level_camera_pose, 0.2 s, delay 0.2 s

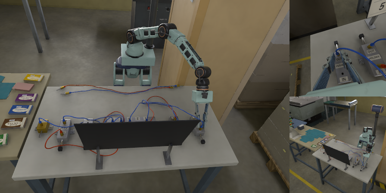R 386 801 677, 8 81 -58, -99 1 -12, 24. Base. Camera 1809, 6 68 73, 100 -9 0
R596700419508581442401501488024 B500500500

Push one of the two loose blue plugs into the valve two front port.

R596693424508581443401502489024
